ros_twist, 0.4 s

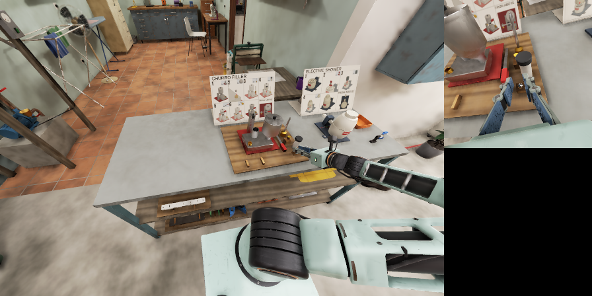R 419 -375 62, 82 9 -57, 12 -99 0, 26. Base. Camera -3 120 656, 64 -12 -75, -19 -98 0

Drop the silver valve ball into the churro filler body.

twist: {linear: {x: 0.003, y: 0.001, z: -0.032}, angular: {x: -0.01, y: 0.02, z: 0.01}}
gripper: {position: 0.026}
cmd_vel: {linear: {x: 0.000, y: 0.000}, angular: {z: 0.000}}
